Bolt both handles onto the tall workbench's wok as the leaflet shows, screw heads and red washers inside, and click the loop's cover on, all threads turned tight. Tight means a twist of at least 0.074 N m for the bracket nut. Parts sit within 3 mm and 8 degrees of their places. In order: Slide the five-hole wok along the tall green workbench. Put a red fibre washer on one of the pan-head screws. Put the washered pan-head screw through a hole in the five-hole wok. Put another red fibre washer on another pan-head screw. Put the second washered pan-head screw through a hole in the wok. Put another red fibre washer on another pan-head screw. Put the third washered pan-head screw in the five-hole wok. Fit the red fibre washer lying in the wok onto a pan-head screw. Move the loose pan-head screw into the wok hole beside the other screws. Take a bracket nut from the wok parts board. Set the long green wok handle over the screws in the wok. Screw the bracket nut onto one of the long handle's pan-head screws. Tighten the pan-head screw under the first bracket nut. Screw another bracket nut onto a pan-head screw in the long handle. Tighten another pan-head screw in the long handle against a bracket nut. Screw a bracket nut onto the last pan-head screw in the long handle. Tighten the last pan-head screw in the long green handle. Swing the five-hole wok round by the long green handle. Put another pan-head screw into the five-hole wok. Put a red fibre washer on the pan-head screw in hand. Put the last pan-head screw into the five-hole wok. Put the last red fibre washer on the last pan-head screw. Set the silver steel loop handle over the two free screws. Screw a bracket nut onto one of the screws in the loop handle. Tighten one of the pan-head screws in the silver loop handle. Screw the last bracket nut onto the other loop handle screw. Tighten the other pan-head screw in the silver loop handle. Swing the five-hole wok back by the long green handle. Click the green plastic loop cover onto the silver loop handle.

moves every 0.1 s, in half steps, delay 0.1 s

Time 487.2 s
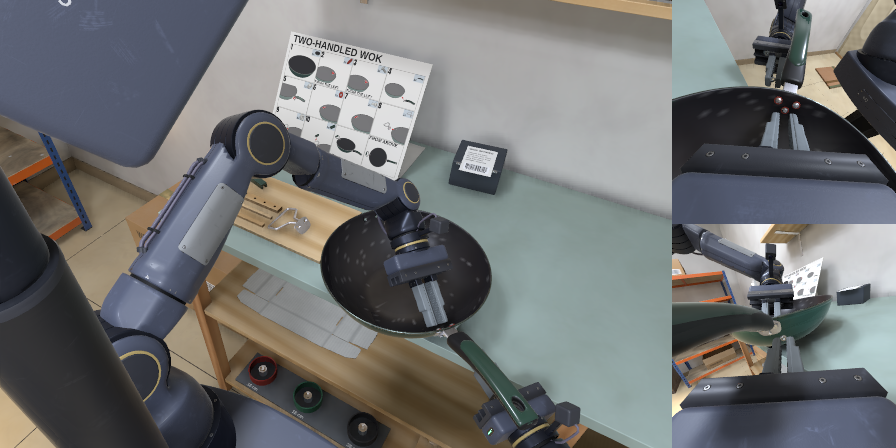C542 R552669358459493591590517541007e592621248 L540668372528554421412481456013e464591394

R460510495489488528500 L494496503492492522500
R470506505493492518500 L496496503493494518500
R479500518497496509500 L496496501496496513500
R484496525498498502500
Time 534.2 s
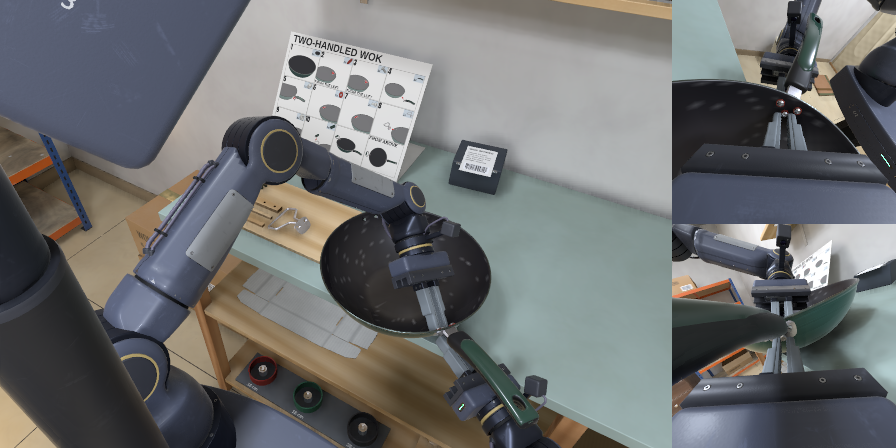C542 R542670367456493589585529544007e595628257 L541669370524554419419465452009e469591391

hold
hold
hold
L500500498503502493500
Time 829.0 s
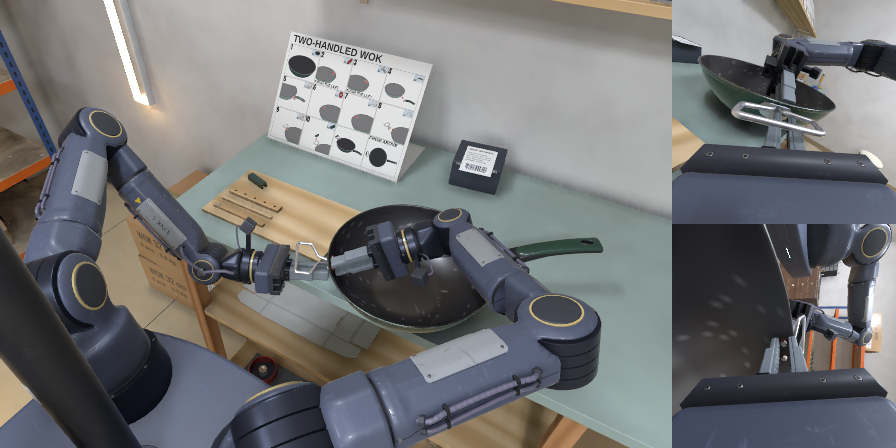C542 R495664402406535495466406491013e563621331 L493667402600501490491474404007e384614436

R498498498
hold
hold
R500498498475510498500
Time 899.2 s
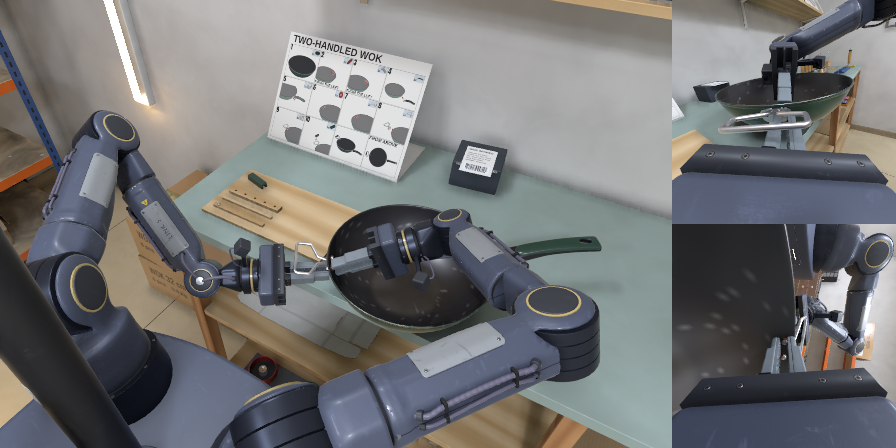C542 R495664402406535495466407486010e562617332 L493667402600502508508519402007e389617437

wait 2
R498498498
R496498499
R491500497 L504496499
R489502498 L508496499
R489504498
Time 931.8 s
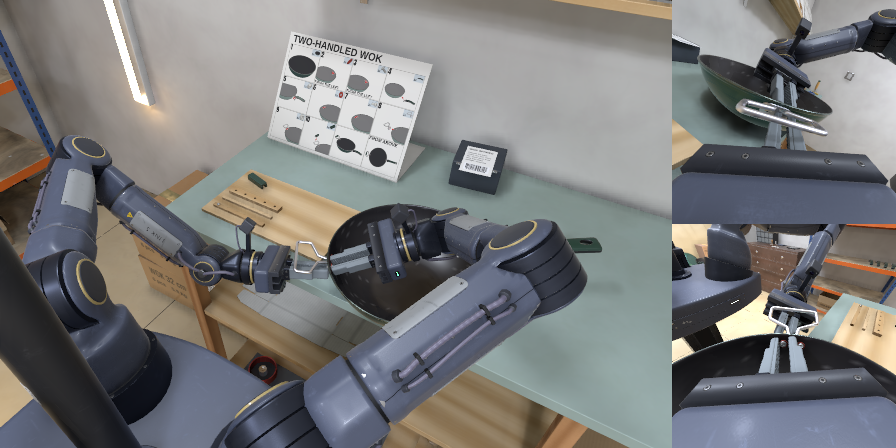C542 R494664402406534495489485598013e553598341 L493667402599496489489469405007e373628434

R499500494500500498497
R499500496
hold
hold
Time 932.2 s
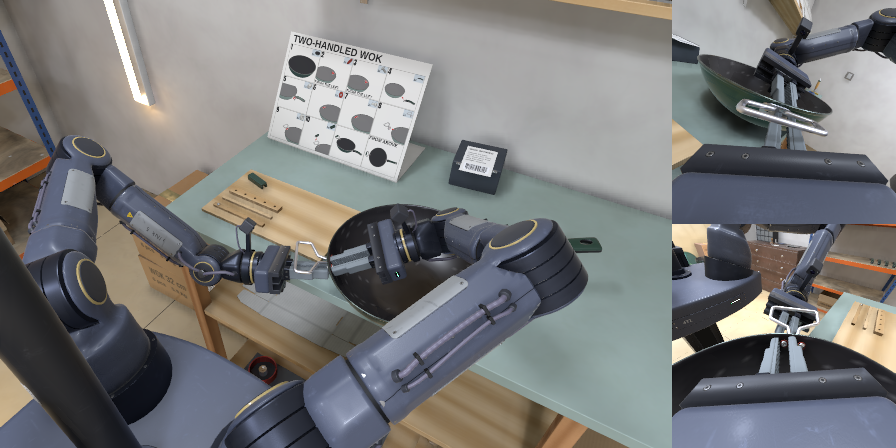C542 R494664402406535495489485598013e552598341 L493667402599496489489469405007e373628434

hold
hold
R501498496500500500503
R503498495
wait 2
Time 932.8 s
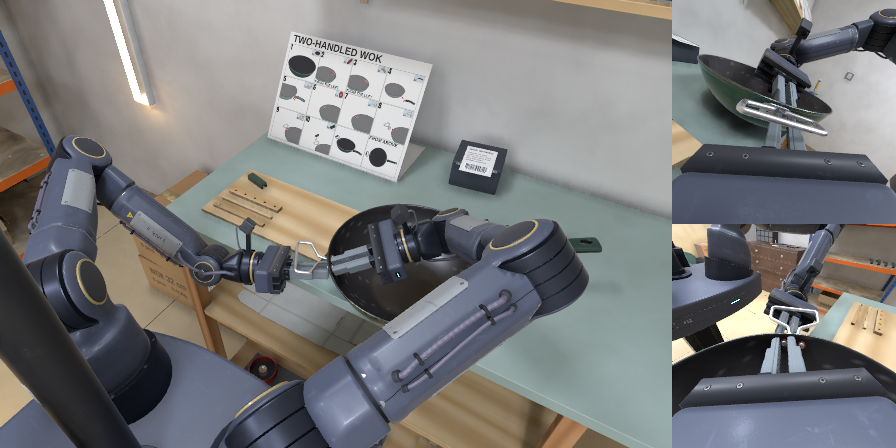C542 R494664402406535495489485598014e553598341 L493667402599496489489469405007e373628434

R500498498500500500496
hold
hold
R498500498
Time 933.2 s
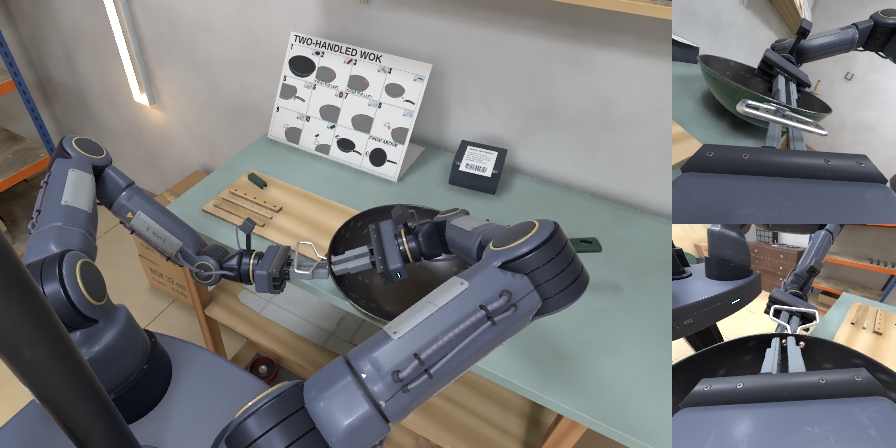C542 R495664402406535495489485598009e553598341 L493667402599496489489469405007e373628434

R496500499
R491502497 L504498499
R487504496 L508496499
hold
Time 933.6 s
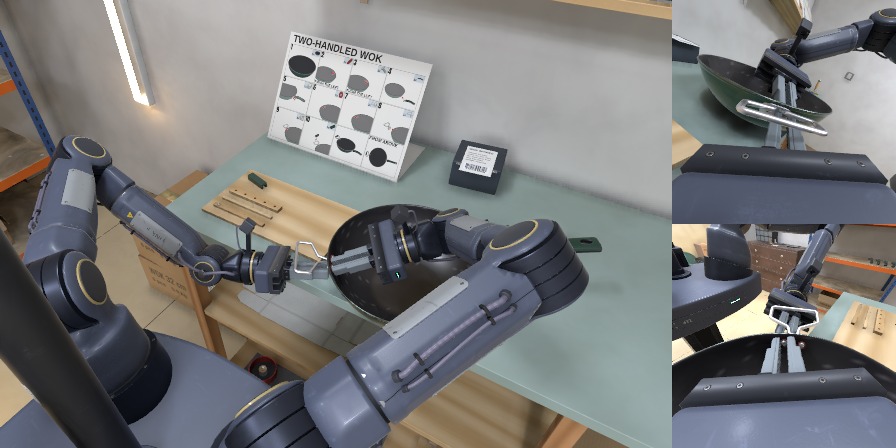C542 R494664402406535495489485598009e553598341 L493667402599496489489469405007e373628434

R489502496500498500497
hold
hold
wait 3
L508494501508496499500
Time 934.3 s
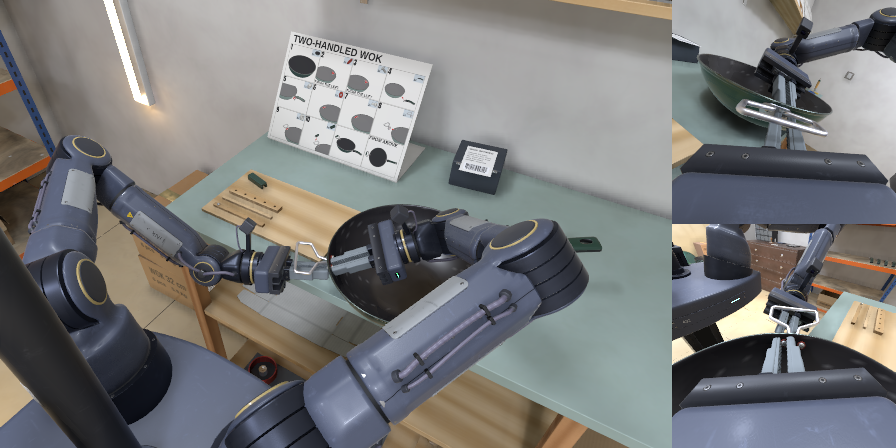C542 R494664402406535495489485598008e553598341 L493667402599497489489469406007e373628434

L508494501516494499500
L508494501518494499500
L508494501514494499500
L508494499510496498500
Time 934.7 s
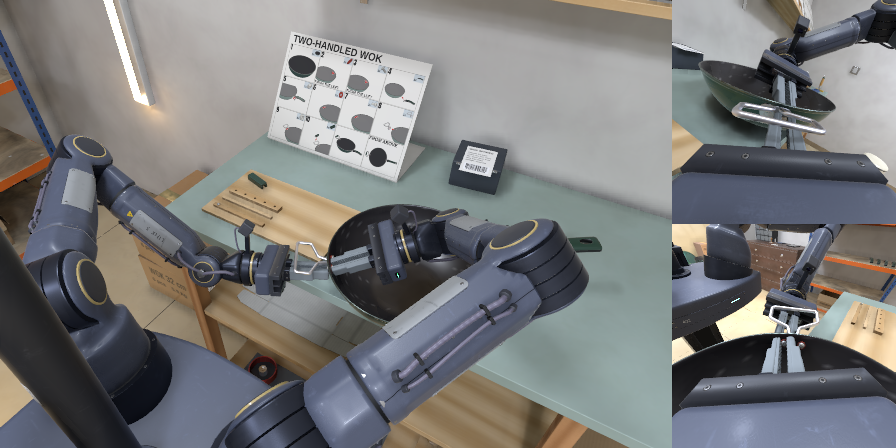C542 R494664402406535495489485598008e553598341 L493667402600498492492478403007e374628435

hold
hold
L508494501510496498500
L508494501518494499500
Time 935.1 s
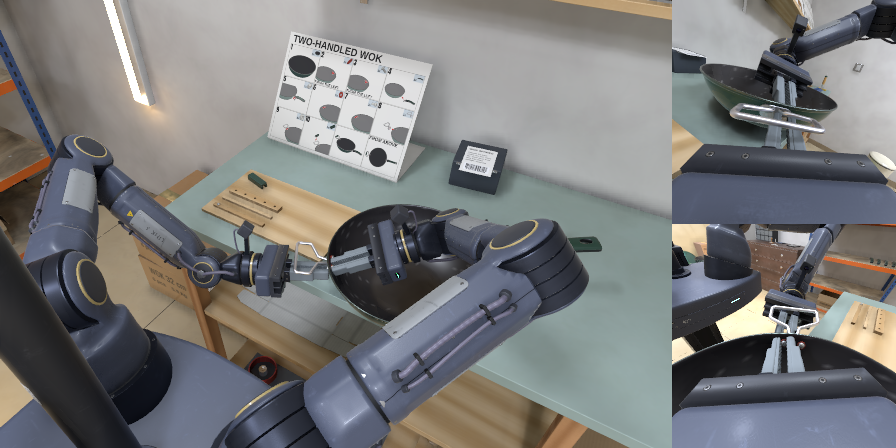C542 R494664402406535495489485598008e553598341 L493667402600498493493481402007e374628435

L508494501516494499500
hold
L508494499
hold
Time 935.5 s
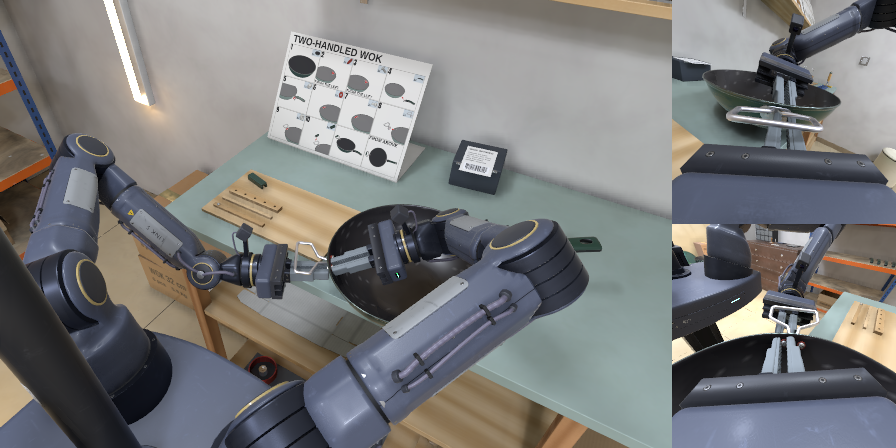C542 R494664402406535495489485598008e553598341 L493667402600498496496489401007e375627435

hold
L508494499508498499500
L508494501514494498500
R487502498500500500500 L508494501520494498500
L508494501520494498500
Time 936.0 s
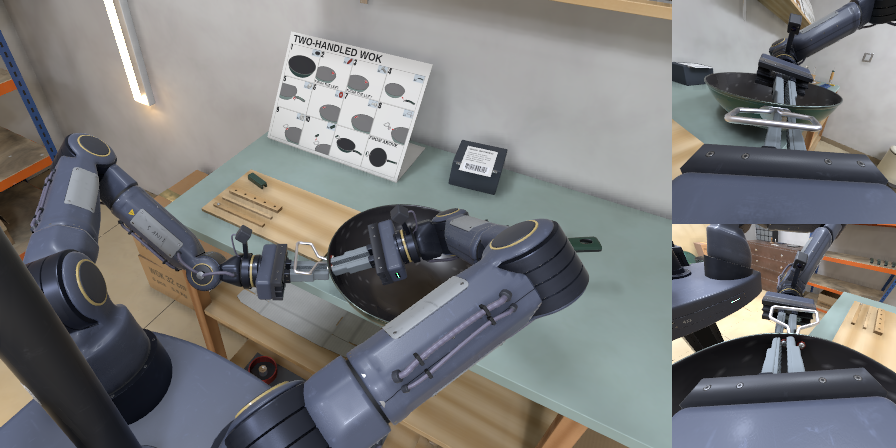C542 R494664402406535495489485598008e553598341 L493667402600498498498494400007e375627435

hold
L508494499506498499500
hold
hold
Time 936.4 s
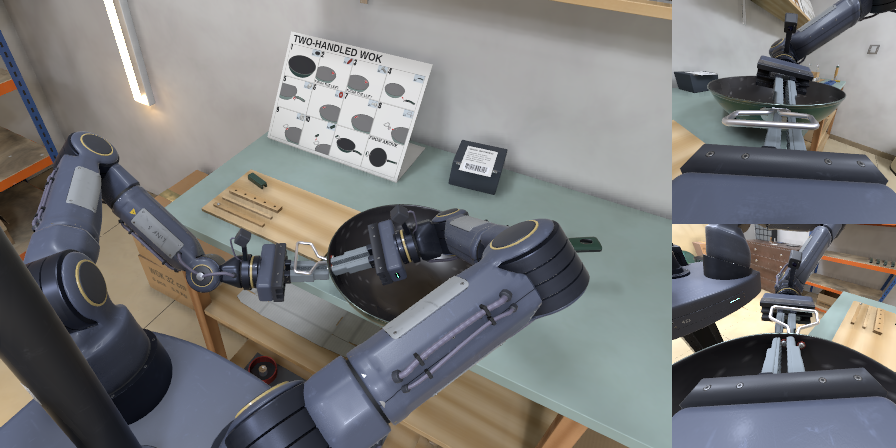C542 R494664402406535495490485598008e553598341 L493667402600499501501501400007e377627435

R493498497 L504496497
R497498496 L500496498
R498498498 L498498498504498499500
L498498498508496499500
L498498498510496498500
R498498498 L498498498510498498500
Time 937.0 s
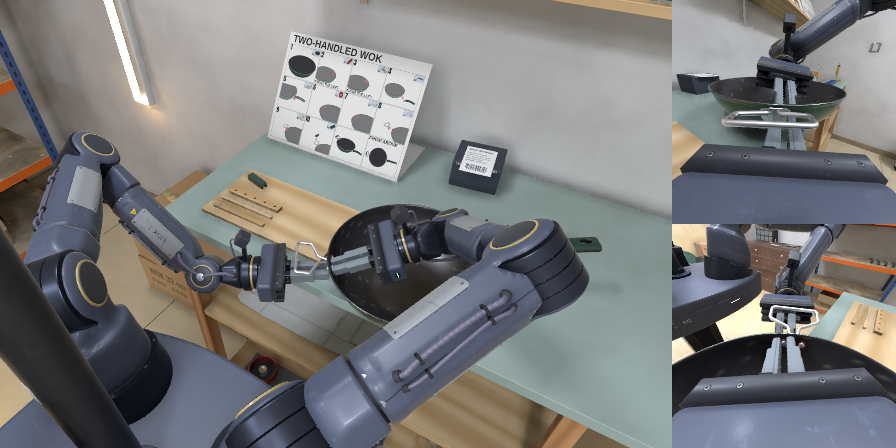C542 R494664402406535495489485598008e553598341 L493667402600498502502504400007e377627436

hold
L498498498504498499500
hold
hold
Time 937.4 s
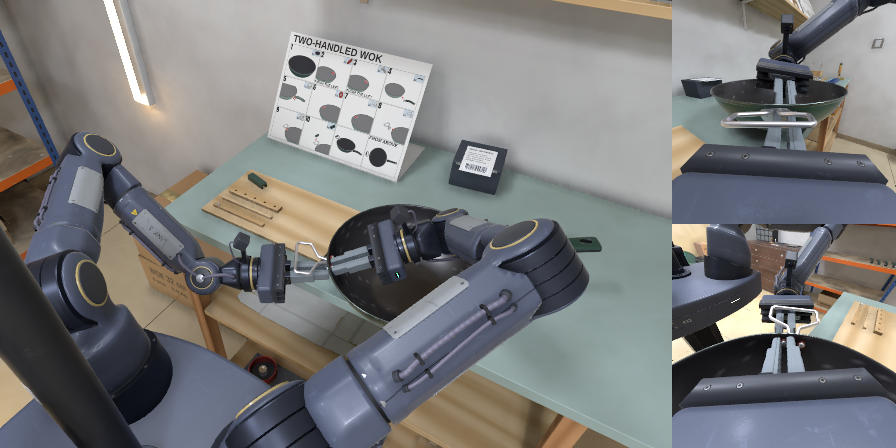C542 R494664402406535495489485598008e552598341 L493667402600498503503508400007e378627436

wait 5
R494500499 L502496498
R489502498 L506494499
hold
L508492497
hold
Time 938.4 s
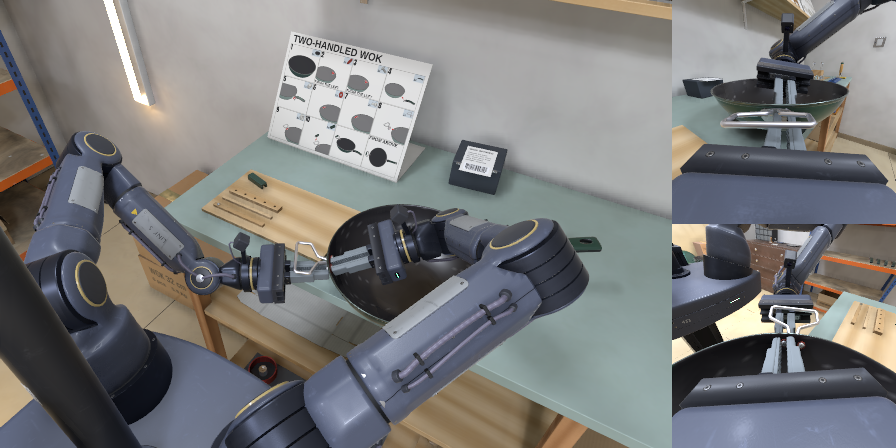C542 R494664402406535495489485598008e552598341 L493667402600498504504508400007e378627436

hold
hold
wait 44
R489502498498500500500 L508494499498502498500
R489502498488504500500 L508494497486506499500e494506499
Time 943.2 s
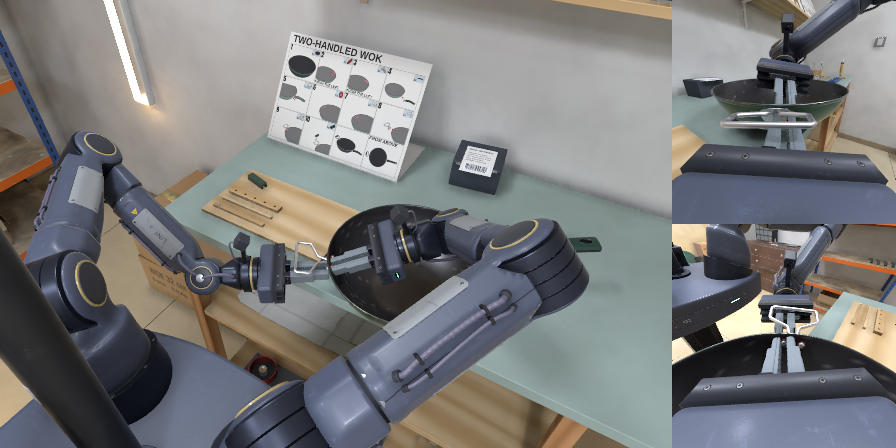C542 R494664402406535495489485598008e553598341 L493667402600498504504508400007e378627436

R489502498478508500500 L508494497473512499500e485510497
R489502498471510499500e497502505 L508494497465514500500e483510497
R489502498469510499500e490494512 L508494497463514498500e487510496
R489502498467510500500e488488514 L508492497463514498500e491510497
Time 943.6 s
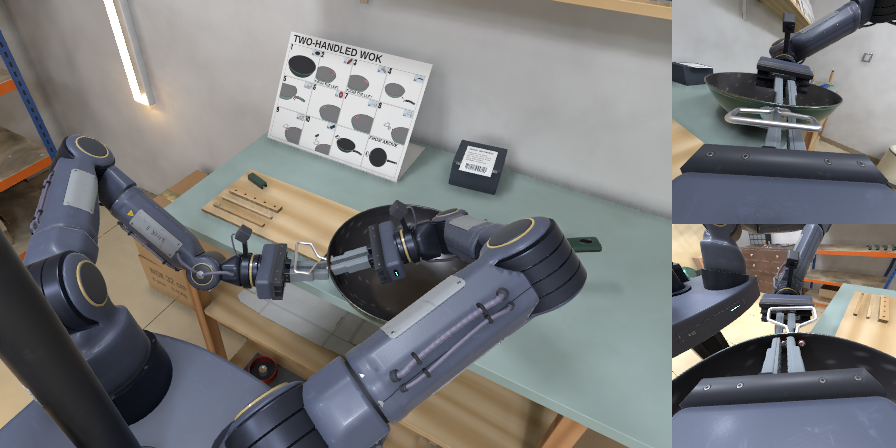C542 R494664402406535495495500600008e552597341 L493667402600498496496489401007e375628435

R489504496469510497500e488492514 L508494497465512498500
R489502496469510497500 L508494497478508500500
R491502496469510499500
R491502496480506500500 L508492499512496498500
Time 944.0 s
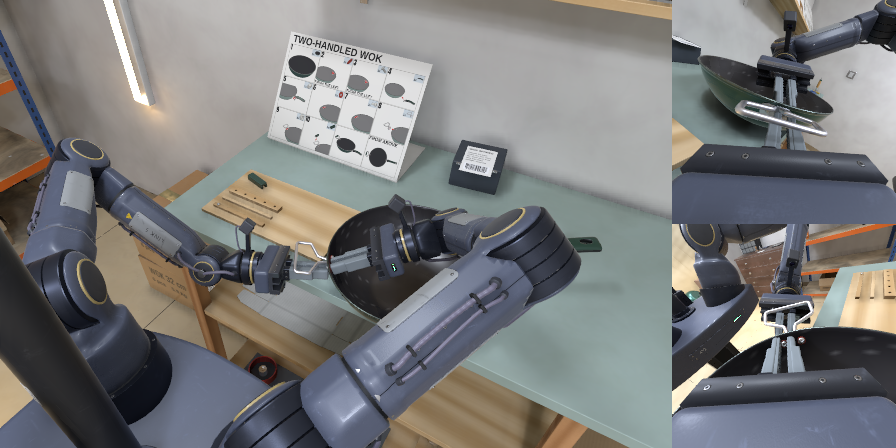C542 R494664402407535495503521598008e550595343 L493667402599497490489470405007e372629434

L508494499528490497500
L508494499536486498500
L508494501538486499500
L508494501538486499500
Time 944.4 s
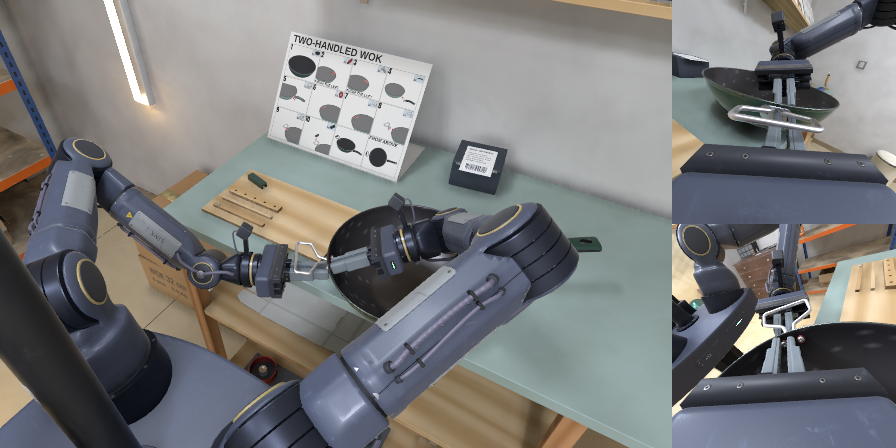C542 R494664402407535495505527596008e549594343 L493667402600498496496488401007e373629434

L508494501536488500500
L508494499524492498500
R491502496498500500500 L508494499510498498500
R491502496488504500500 L508494497489504498500
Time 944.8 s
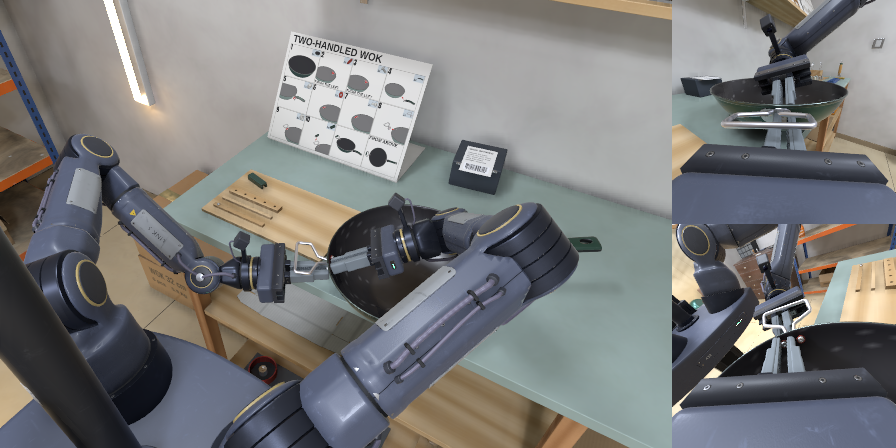C542 R494664402407535495505527596008e549594343 L493667402600498503503507400007e376628435

R491502496476508500500 L508494497473510499500e485512497
R489502498469510499500 L508494497465514500500
R489504498469510499500 L508494497463514498500
R491504496469510499500 L508494497463514498500
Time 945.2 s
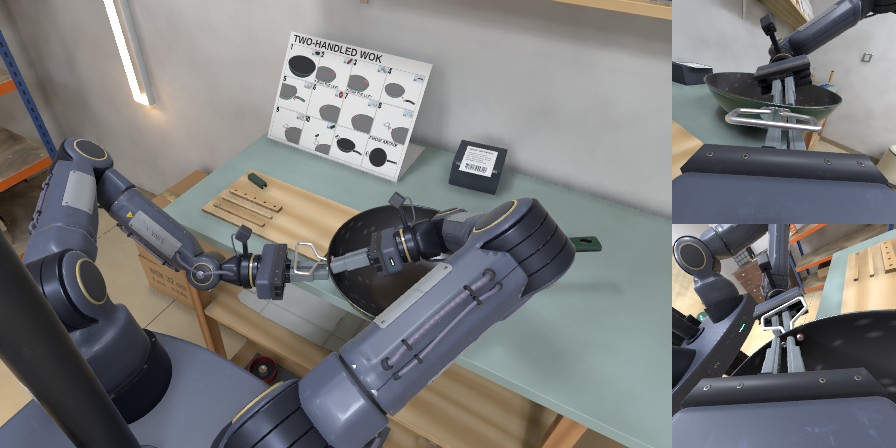C542 R494664402406535495511542590008e548593344 L493667402600498496496489401007e373630434

R491504496469510499500 L508494497463512498500
R491504496469510497500 L508494499476508500500
R491502496469510497500 L508494499492502499500
R491502496480506500500 L508494501512496500500
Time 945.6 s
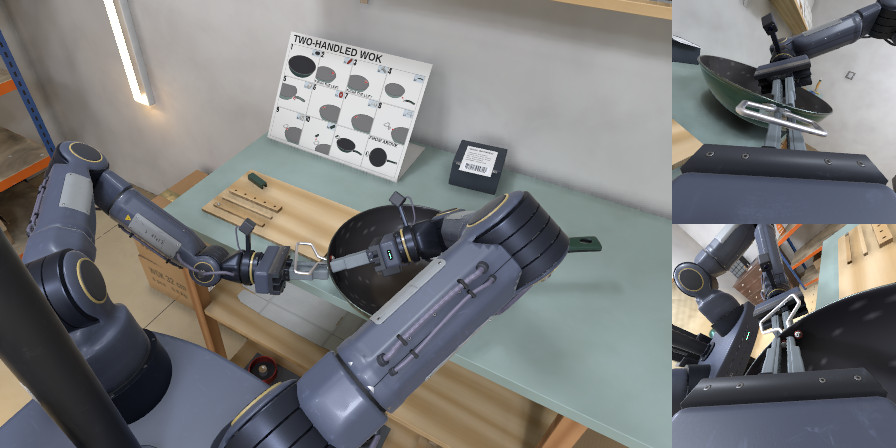C542 R494664402406535495518559579008e547592346 L493667402599497490489470405007e371631434

L506494501528490499500
L506494501536486500500
L506494501538486497500e517502505
L506494501538486497500
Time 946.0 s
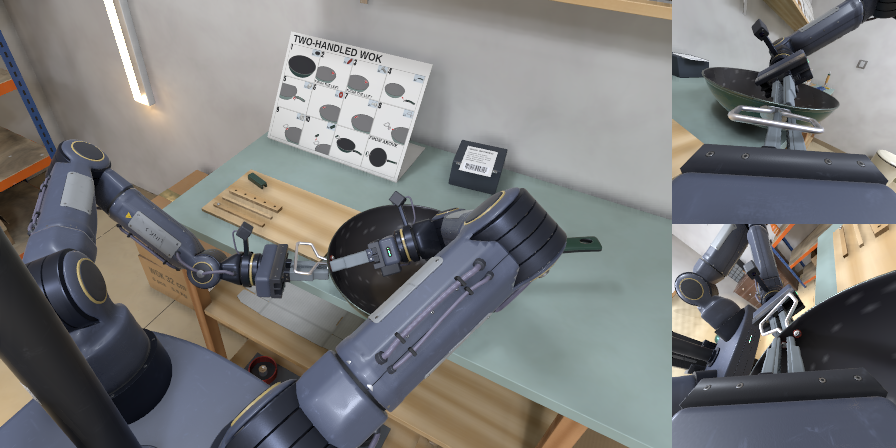C542 R494664402406535495520563575008e546591346 L493667402600498496496488401007e372630434

L506494501536488498500
L506494501524492500500
hold
hold
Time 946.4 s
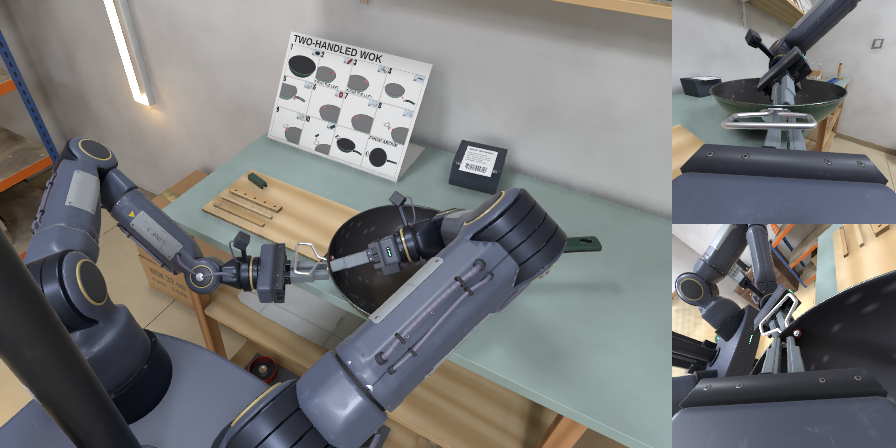C542 R494664402406535495520563575008e546591346 L493667402600498503503507400007e375630435

hold
R489502496498500500505 L504496499
R491502496504498501500 L500496500
R497500494537484502500
R503498495572472503500
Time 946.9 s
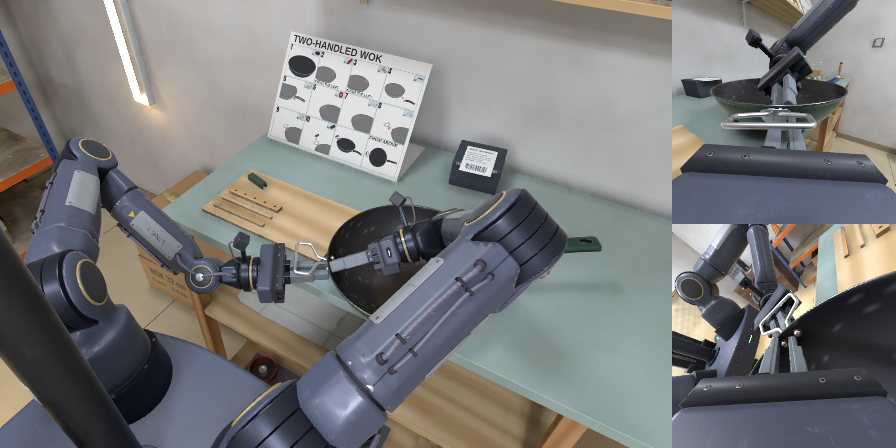C542 R494664402406535495519561577013e546591346 L493667402600498503503508400007e375629435

R504498497590466504500
R504498497592466504500
R502500498594466503500
R500500498594466503500e527534479
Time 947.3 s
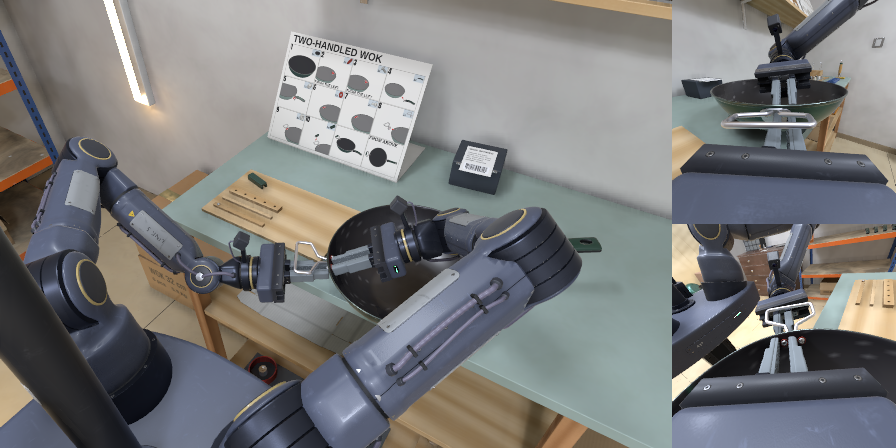C542 R495664402406535495496503600013e550595343 L493666402600498503503508400007e375629435

R500500498592464504500
R500498498592464504497
R500498498592466504500
R500498498588468504500
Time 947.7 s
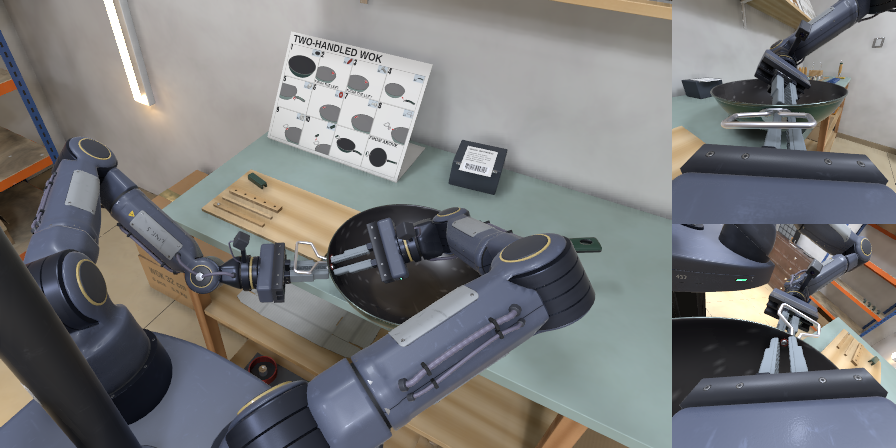C542 R495664402406535495474442577013e555601339 L493667402600498503503508400007e375629435

R500498498557478502500
R498500498522492500500
hold
hold
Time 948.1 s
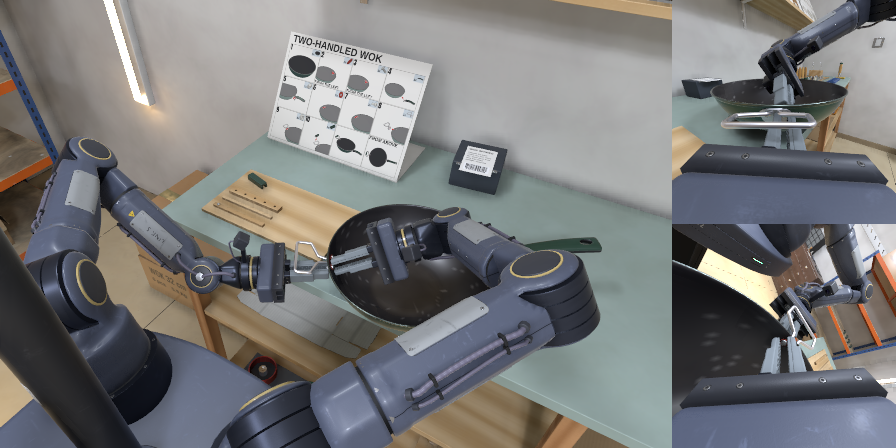C542 R495664402406535495467419549010e558606336 L493666402600498503503508400007e375629435

R500498498
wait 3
R498500498
R493502497 L504498497
R489502498 L508496497
hold
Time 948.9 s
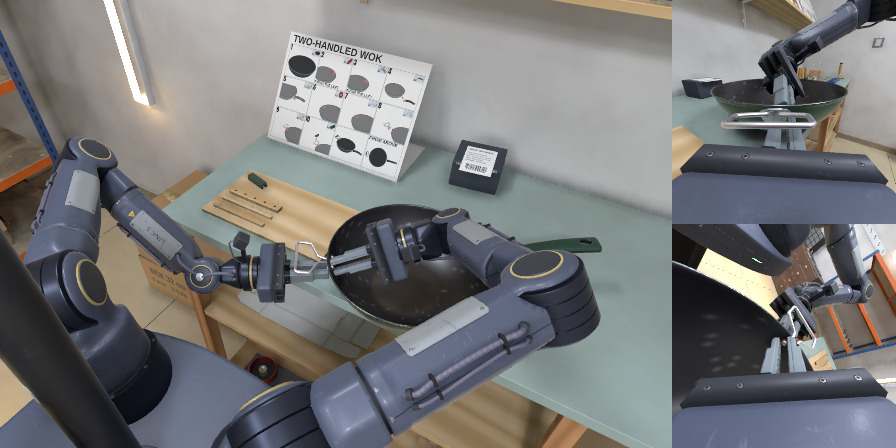C542 R494664402406535495467419549010e558606336 L493667402600498503503508400007e375629435

hold
R489502498500498500490
hold
hold
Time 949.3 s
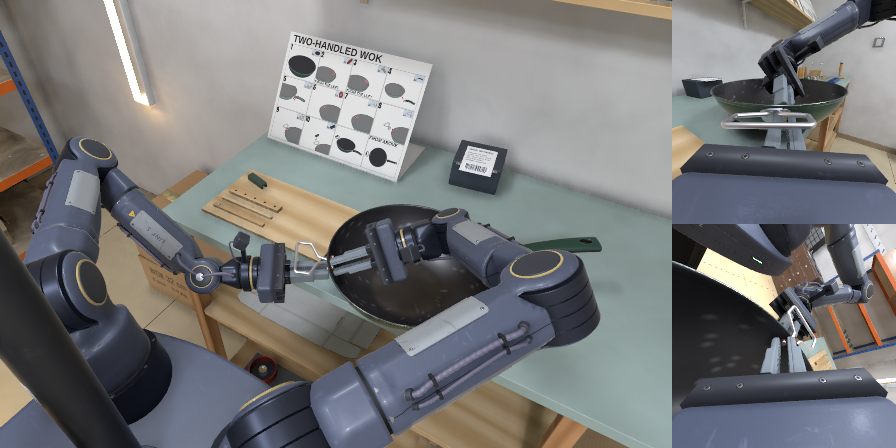C542 R494664402407535495467420549010e558606336 L493667402600498503503508400007e375629435

L508494499
hold
hold
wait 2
R489500498488504500500 L508496497487504498500
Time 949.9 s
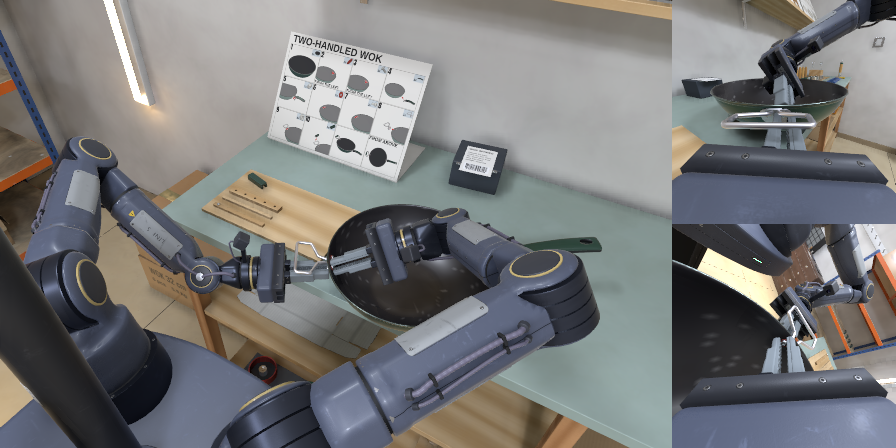C542 R494664402407535495467420549008e558606336 L493667402600498503503508400007e375629435

R489500498476510500500 L508496497473510499500
R489500498467512500500 L508496497465514498500e481516495
R489500498467510500500 L508494497464514500500e485514495
R489500498467510500500 L508494497462514501500
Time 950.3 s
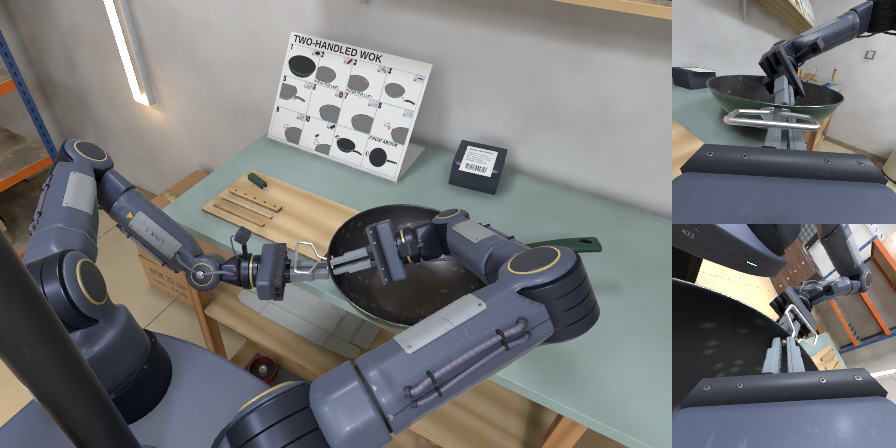C542 R494664402406535496470427562008e557604337 L493667402600498498498493400007e373631434

R489500498465512498500 L507494495464514500500
R489502496465512498500 L507494495475510498500
R489502496469510499500 L508494497492502499500
R489502498480506500500 L508494499512496498500
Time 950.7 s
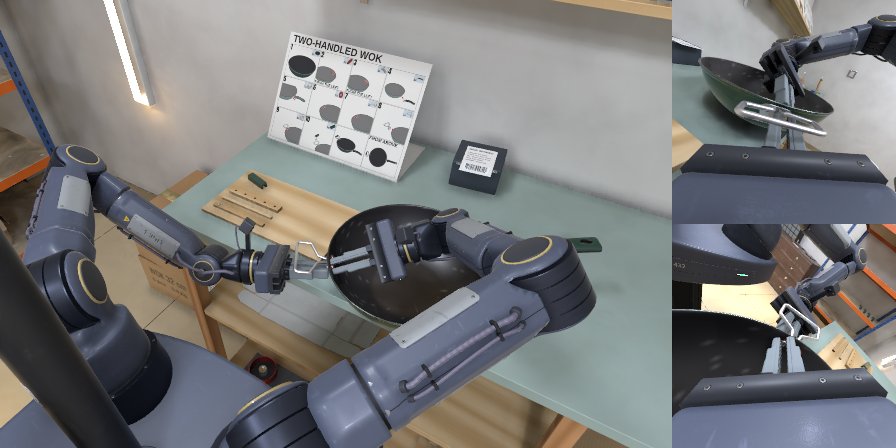C542 R494664402406535496475444579008e555602338 L493667402599497490489471405007e370632433

R491500497 L508494499528490499500
L508494499538486497500
L508494499540486499500
L508496499540486499500
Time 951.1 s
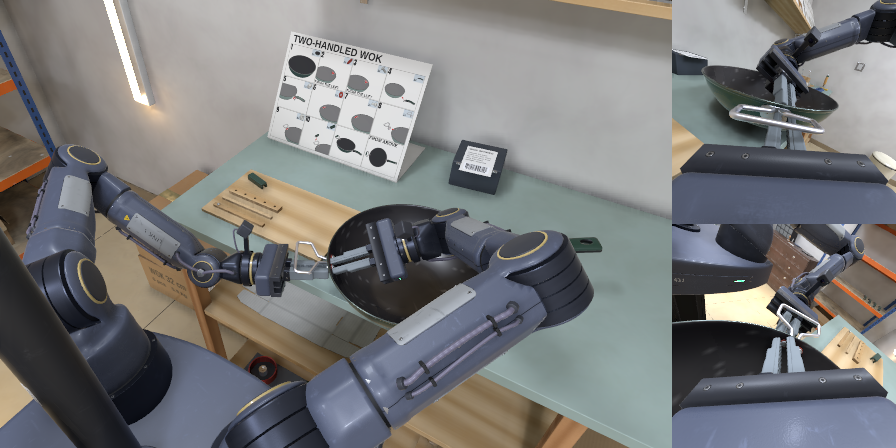C542 R494664402406535495477451584008e554601339 L493667402600498496495485401007e371632434

L508496499538488499500
L508496499524492500500
R489502498498500500500 L508494497
R489502498486504501500 L508494497490504500500
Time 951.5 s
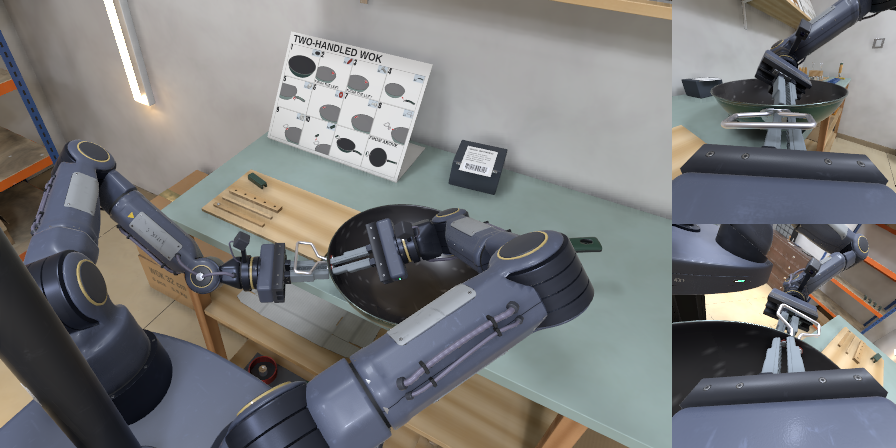C542 R494664402407535495477451584008e554601339 L493667403600498503504508400007e375631435

R489500498476508500500 L507494495473512499500
R489500498469512499500e496498509 L507494495463514498500
R489502498467512498500 L507494495459514499500
R489502498465512498500 L507494495461514499500
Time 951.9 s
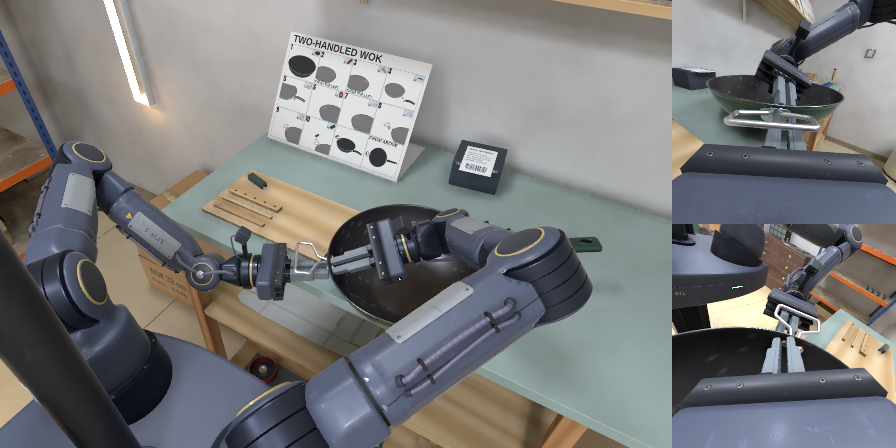C542 R494664402406535495482463591008e554600340 L493667402600498498498494400007e372632434

R489502498465510498500 L507494495463514498500
R489502498465512498500 L508494497475510498500e498512498
R489502498469510499500 L508494497492504499500e500508500
R489502498482506499500 L508494499512496500500e506506501
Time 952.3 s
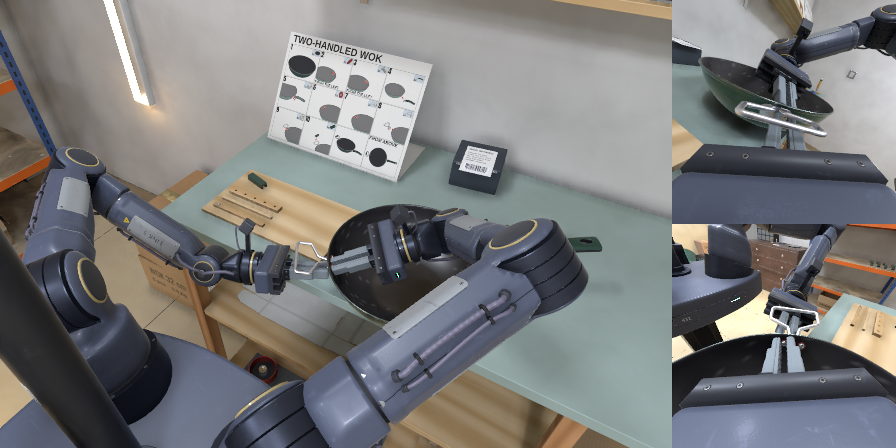C542 R494664402406535495490486598008e552597341 L493667402599497490489471405007e369634433

L508494499528490499500
L508494499538486497500
L508494499540486497500
L508494499540486499500
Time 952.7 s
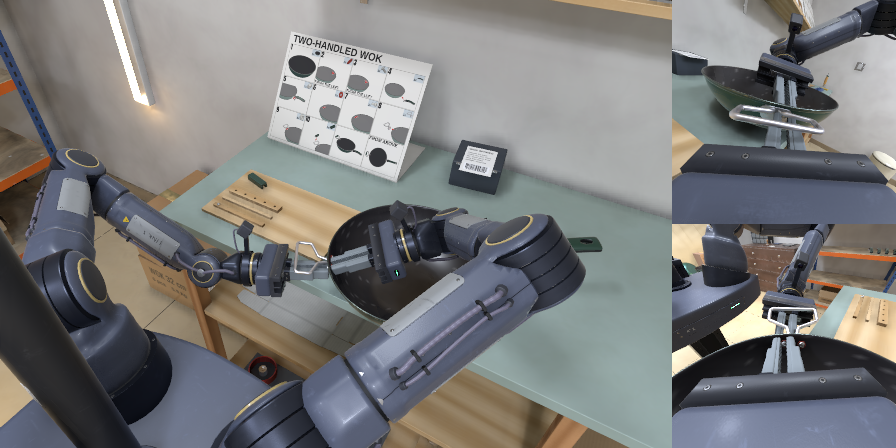C542 R494664402406535495492494600007e552597342 L493667402600498496495486401007e370634433

L506494499538488499500
L506494499526492499500
R489502498498502500500 L508494497508498499500
R489502498486506501500 L508494497487504498500
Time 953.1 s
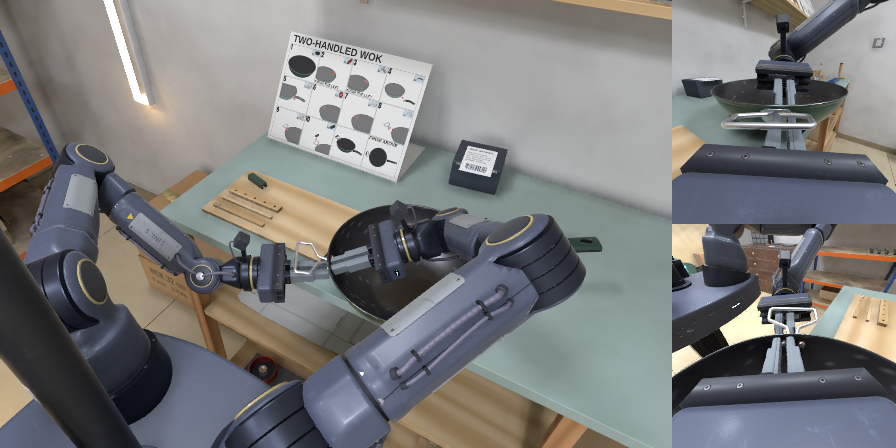C542 R494664402406535495492494600007e552597342 L493667403600498503504509400007e374632434

R489502498475510498500 L507494495471510499500
R489502498469510497500 L507494495465514500500
R489504496467510498500 L507494495461516499500
R489504496465512500500 L508494497459516499500
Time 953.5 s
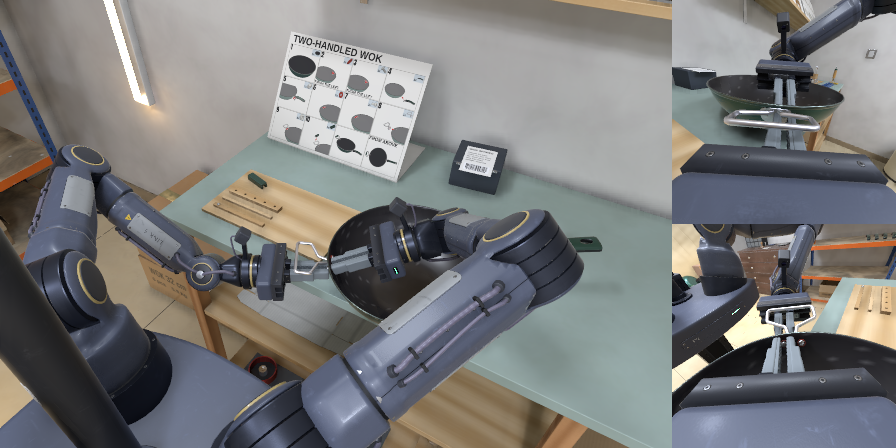C542 R494664402407535495498508600008e550595342 L493667402600498498498494400007e371633434

R489504496467512500500 L506494497463514498500
R489502496467512498500 L506496497476508500500
R489502496469510497500 L508496497492502499500e502512500
R489502496480506500500 L508496499512494500500
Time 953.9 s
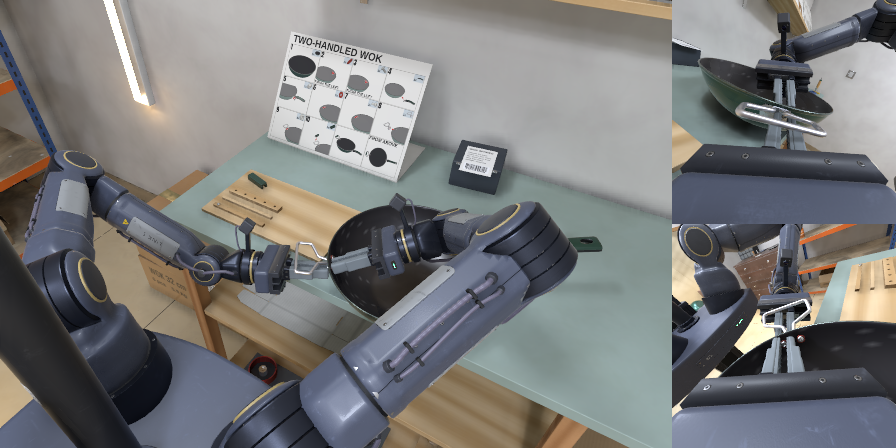C542 R494664402406535495507530595008e549594344 L493666402599496490489471405007e368635432

L508496499528490499500
L506496501536488500500
R489502496498500500500 L506496501538486499500
L506496501538486499500
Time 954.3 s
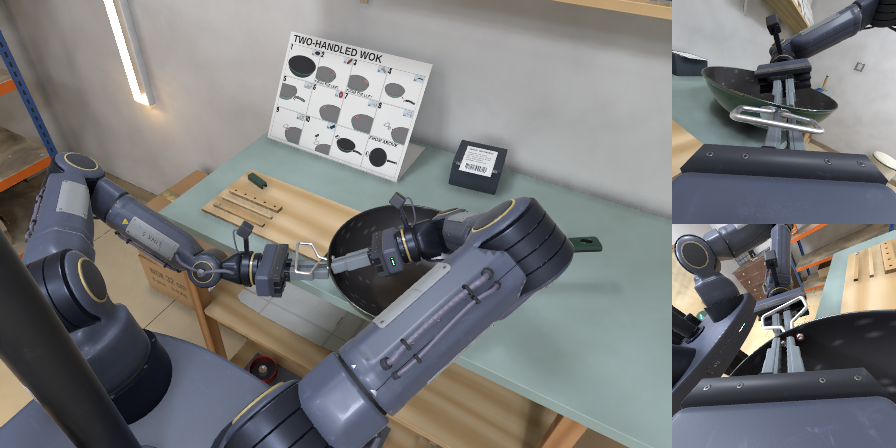C542 R494664402406535495510539592008e548593345 L493667402600498495495486401007e369635433

L506496501538486499500
L508496499526492499500
hold
L508496499504500499500
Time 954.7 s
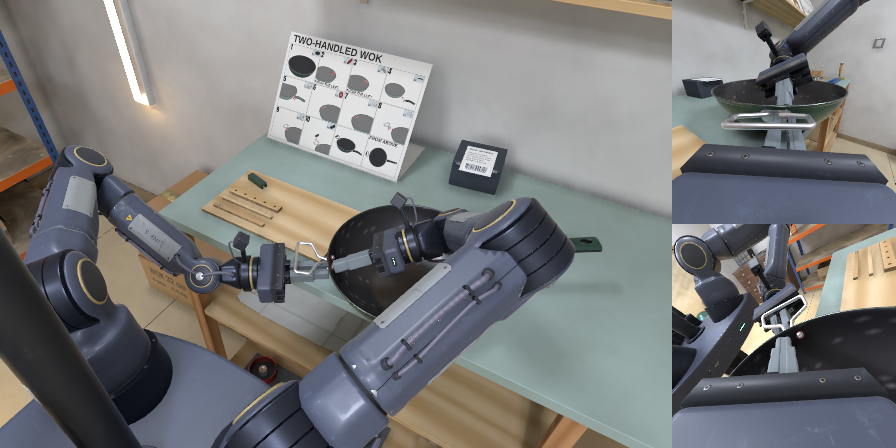C542 R495664402406535495510539591000e548593344 L493667402600498504504508400007e373633434

hold
hold
R500498498500500500500 L500498498500500500500
hold
hold
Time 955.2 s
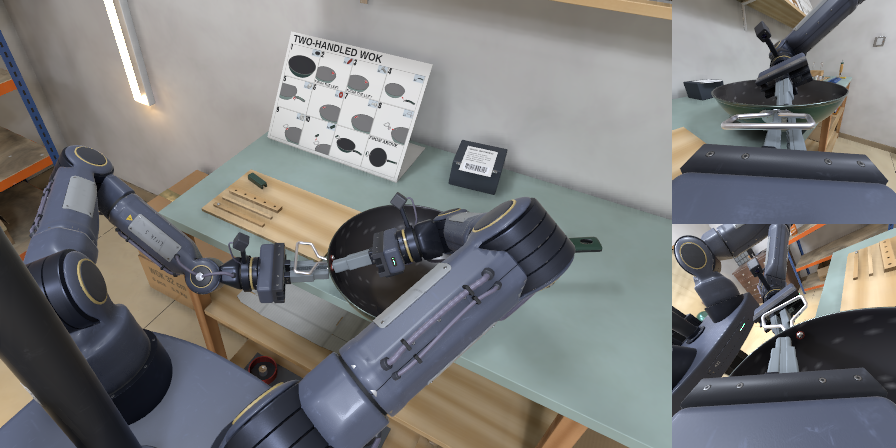C542 R495664402406535495510539591000e548593344 L493667402600498504504509400007e373633434

hold
hold
R498500498500500500513 L500498498500500500510
L500498498500500500503
hold
